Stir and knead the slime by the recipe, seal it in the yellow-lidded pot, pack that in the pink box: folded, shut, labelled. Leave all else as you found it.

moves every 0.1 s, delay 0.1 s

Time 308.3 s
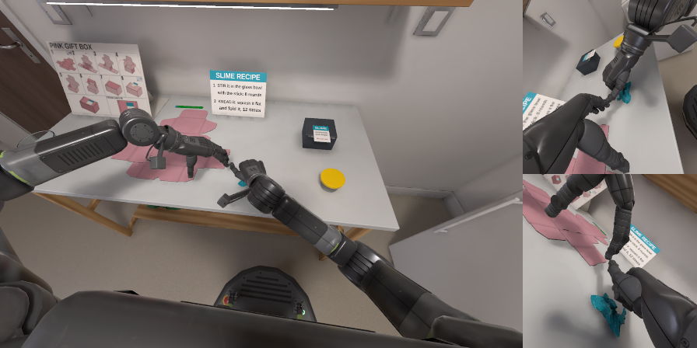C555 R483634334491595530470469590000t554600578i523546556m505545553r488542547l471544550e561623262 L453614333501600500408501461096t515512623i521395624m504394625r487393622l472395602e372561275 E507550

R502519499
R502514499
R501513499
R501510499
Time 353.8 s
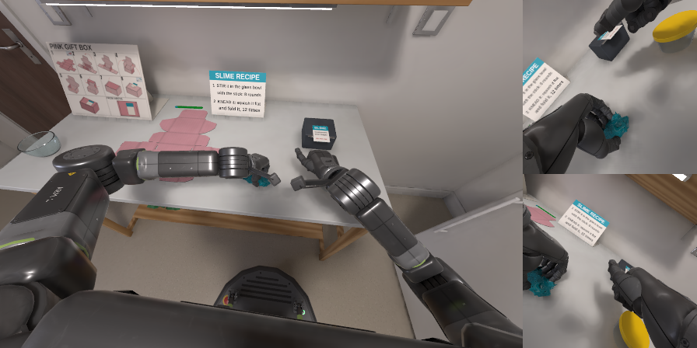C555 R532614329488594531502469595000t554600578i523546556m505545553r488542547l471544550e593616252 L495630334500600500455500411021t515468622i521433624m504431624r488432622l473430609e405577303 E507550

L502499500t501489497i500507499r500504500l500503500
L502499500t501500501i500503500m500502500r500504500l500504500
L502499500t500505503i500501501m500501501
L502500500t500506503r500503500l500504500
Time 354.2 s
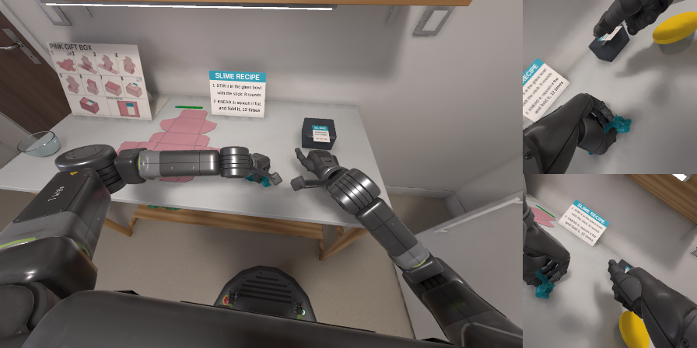C555 R532614329488594531502469595000t554600578i523546556m505545553r488542547l471544550e593616252 L496630334500600500455500411012t515462621i521436624m504435624r488436622l473434609e405577304 E507550

L502500500t500505502i500500501r500503500
L502500500t500504501m500501500r500503500l500503500
L502500500t501503501
L502500500
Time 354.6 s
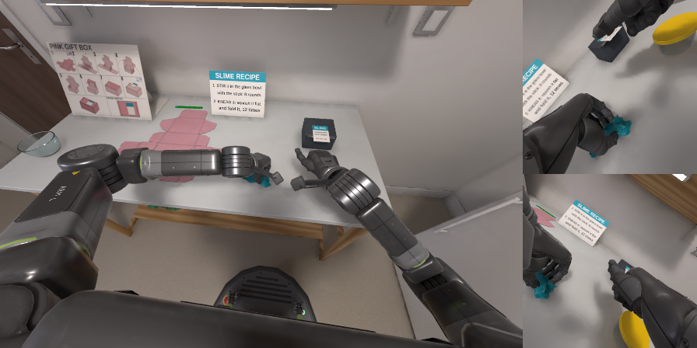C555 R532614329488594531502469595000t554600578i523546556m505545553r488542547l471544550e593616252 L496630335500600500455500411017t514468623i521436625m504436625r488439622l473437609e406577304 E507550

Lt501502501
hold
Lm500500501r500501500l500501500
Lt501501501i500499500r500500501l499500500
Lt501511502i500490502m500490502r499489503l498491501
Lt501528502i500476502m500473502r499475503l497473500
Lt501538499i500463499m500467501r500462500l500462495
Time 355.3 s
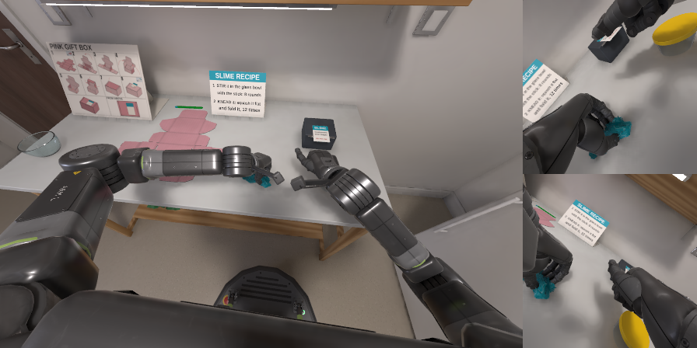C555 R532614329488594531502469595000t554600578i523546556m505545553r488542547l471544550e593616252 L497630335500600500455500411029t515475625i521430626m504431626r487435624l471433610e407577304 E507550

Li500469497m500468498r501470499l501468492
Lt500519497m500475497r501481498l502487495
Li500493498m500485497r500488498l501493496
Lm500496499
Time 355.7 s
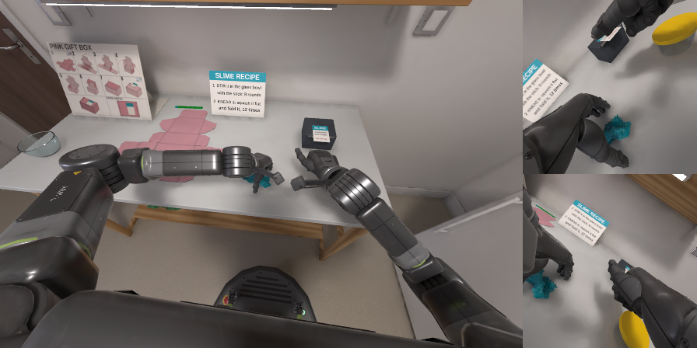C555 R532614329488594531502469595000t554600578i523546556m505545553r488542547l471544550e593616252 L497630335500600500455500411096t515511623i521396624m504393625r488399623l472399604e406577304 E507550

Li500499500m500502501
hold
L499495499
L497478500m500501500
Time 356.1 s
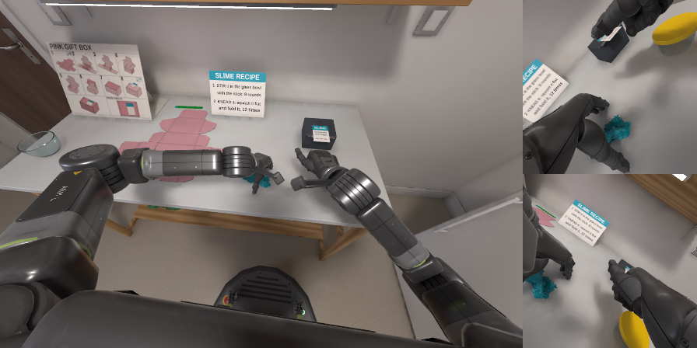C555 R532614329488594531502469595000t554600578i523546556m505545553r488542547l471544550e593616252 L497630335500600500455500411096t515512623i521394624m504393625r487393622l472397603e406577304 E507550

R496501500 L492462500500503500500
R476507503 L479465501500513500500e473474492
R454514507 L465480501500523500500e457474480
R442518508 L455490503499529500500
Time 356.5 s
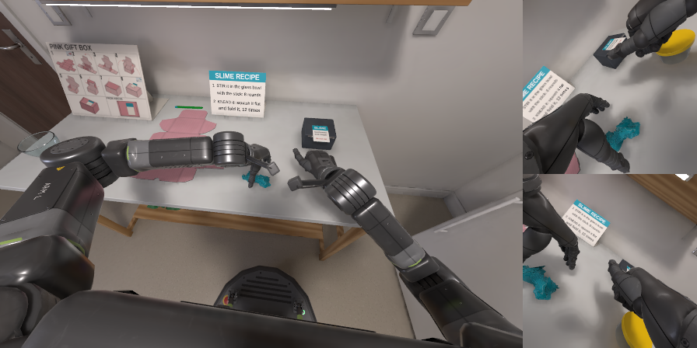C555 R525616330488594531502469595000t554600578i523546556m505545553r488542547l471544550e585619255 L490618335499600501445500417096t515512623i521394624m504394625r487393622l472397603e395568301 E507550

R440519508e452510516 L452492503499530500500
R441518508500500500500e453506514 L452492504500531500500
R445518508e455504511 L453493503500530500500
R455523505e464504504 L453493504499530500500
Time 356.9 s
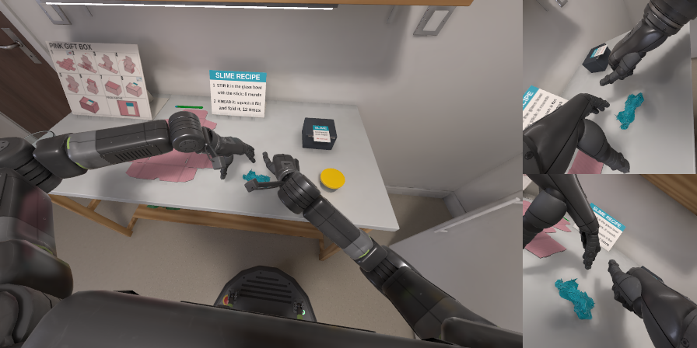C555 R505623334488595530502470595000t554600578i523546556m505545553r488542547l471544550e571622260 L474616336499600500418499443096t515512623i521394624m504394625r487393622l472397603e384562291 E507550

R469527503e478504498 L457493503499528499500
R485528501 L473495502500519499500
R496525500
R502520499
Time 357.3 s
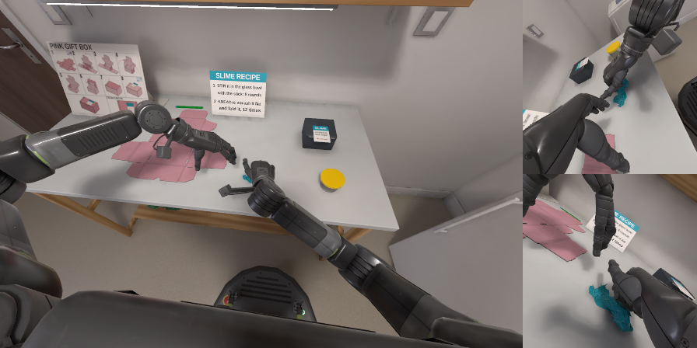C555 R490635336488595530502470595000t554600578i523546556m505545553r488542547l471544550e561624259 L457614338501600500403501477096t515512623i521394624m504394625r487393622l472397603e377560283 E507550

R502516499
R501514499
R501515499
R502514498
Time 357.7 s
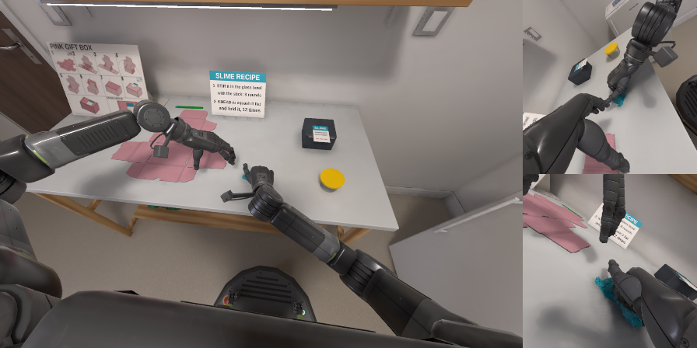C554 R490640336488594531502469595000t554600578i523546556m505544553r488542546l471544550e561625258 L457614338500600500403500477096t515512623i521394624m504394625r487393622l472397603e377560284 E507550

R502513498
hold
R502509499
R503489499e501498505
R506468499e500494512
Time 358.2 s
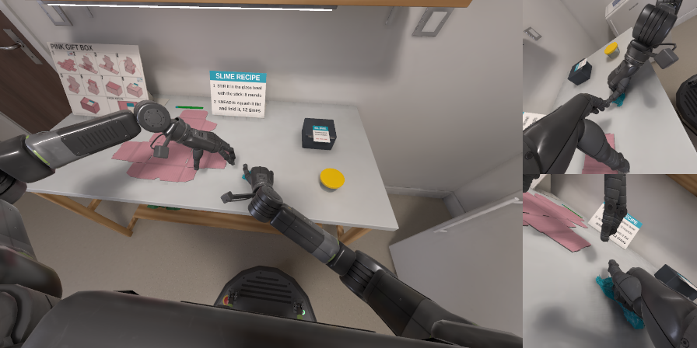C554 R490640336489594531501469595000t554600578i523546556m505545553r488542546l471544550e561625259 L457614338500600500403500477096t515512623i521394624m504394625r487393622l472397603e377560284 E507550

R516455499e507492513
R528457496e517492509
R542465494e528493503
R550471494e535493498
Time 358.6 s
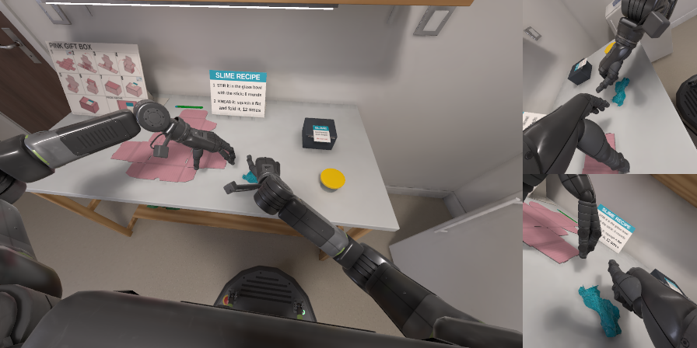C555 R498624335488594531502469595000t554600578i523546556m505545553r488542547l471544550e568622262 L457614338500600500403500477096t515512623i521394624m504394625r487393622l472397603e377560283 E507550

R553474494e539492495
R549476494
R532483496 L500499499
R513493498
